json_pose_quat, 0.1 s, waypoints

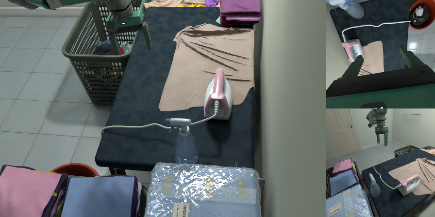R 380 -352 341, 13 -8 -99, -99 -10 -12, 98. Camera 701 -1291 1081, -18 66 -73, 98 16 -10
{"arm": {"position": [0.380, -0.352, 0.341], "rotation": [0.014, -0.738, 0.670, -0.076], "gripper": 0.098}}

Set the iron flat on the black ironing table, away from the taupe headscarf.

{"arm": {"position": [0.454, -0.323, 0.352], "rotation": [0.035, -0.721, 0.683, -0.111], "gripper": 0.093}}
